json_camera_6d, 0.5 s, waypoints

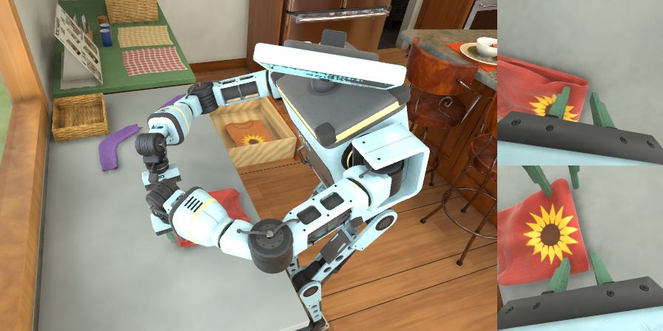R -253 121 1217, 20 89 41, -94 29 -17, 39. L -204 209 1120, 5 62 78, -94 29 -16, 39. Base. Camera 1741, 5 -75 -65
{"right": {"position": [-0.253, 0.121, 1.217], "rotation": [0.275, 0.354, -0.894, -0.941, 0.290, -0.175], "gripper": 0.039}, "left": {"position": [-0.204, 0.209, 1.120], "rotation": [0.326, 0.727, -0.604, -0.944, 0.287, -0.164], "gripper": 0.039}, "base": [0.000, 0.000, 0.000]}

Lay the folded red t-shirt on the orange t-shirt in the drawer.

{"right": {"position": [-0.256, 0.132, 1.225], "rotation": [0.282, 0.357, -0.891, -0.941, 0.285, -0.184], "gripper": 0.040}, "left": {"position": [-0.203, 0.220, 1.132], "rotation": [0.323, 0.731, -0.601, -0.946, 0.273, -0.176], "gripper": 0.039}, "base": [0.000, 0.000, 0.000]}
